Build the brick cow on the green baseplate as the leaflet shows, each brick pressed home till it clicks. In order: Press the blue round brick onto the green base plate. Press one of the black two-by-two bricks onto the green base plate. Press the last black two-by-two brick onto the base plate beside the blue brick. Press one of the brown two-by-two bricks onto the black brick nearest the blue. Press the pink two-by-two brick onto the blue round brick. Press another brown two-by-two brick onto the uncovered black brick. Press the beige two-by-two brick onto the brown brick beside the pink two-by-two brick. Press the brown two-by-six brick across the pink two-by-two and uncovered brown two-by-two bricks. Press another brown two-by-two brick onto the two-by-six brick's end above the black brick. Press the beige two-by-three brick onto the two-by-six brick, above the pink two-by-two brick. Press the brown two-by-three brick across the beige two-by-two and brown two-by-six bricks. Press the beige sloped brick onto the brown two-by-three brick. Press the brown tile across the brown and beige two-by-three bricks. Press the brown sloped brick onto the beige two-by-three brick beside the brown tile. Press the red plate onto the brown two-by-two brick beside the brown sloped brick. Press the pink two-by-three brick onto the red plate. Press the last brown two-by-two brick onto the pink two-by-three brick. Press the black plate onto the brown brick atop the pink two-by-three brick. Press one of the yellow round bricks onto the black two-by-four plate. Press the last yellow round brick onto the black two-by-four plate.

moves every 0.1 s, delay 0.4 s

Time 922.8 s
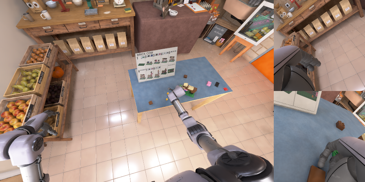C563 R600712357499600500557500582017t516524608i523569609m505544574r489540566l473537559e592647257 L390635268500600500540500408096t515512623i526395624m505394625r484394622l460398603e411637182 E477562

Rt500502499i500497499m500500497r500500498l500500498
Rr500500497
Rt500504499i499496498m500500497l500500497
R500498500m500500497r500500497
R500494500t501504499i500496499m500500497r500500497l500500498
R500487500m500500497l500500498
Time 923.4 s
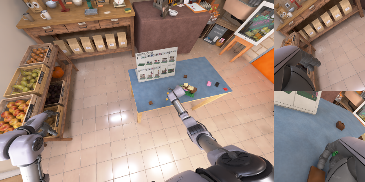C563 R600712358499600500557500582015t516524608i523565609m505544572r489540564l473538558e592647257 L390635268500600500540500408096t515512623i526395624m505394625r484394622l460398603e411637182 E477562

R500479500m500500497r500500497l500500498
R503468500
R508459501t500504499m500500497r500501498l500501498
R517454503501499501500
